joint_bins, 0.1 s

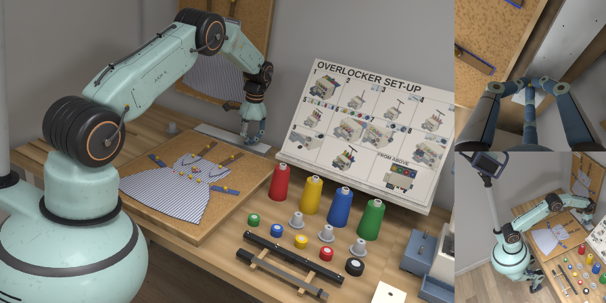R joints 6 52 63 1 56 -5, 620 -66 20, 0 0 -100, 100 -2 0, 5, tips 0 -11 146, 9 5 147, -9 5 146. Torso joints 262. Base. Camera -525 -574 668, 78 40 -49, 50 -86 9

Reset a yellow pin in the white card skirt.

128 128 128 128 128 128 0 128 128 128 128 128 128 128 128 128 128 128 128 128
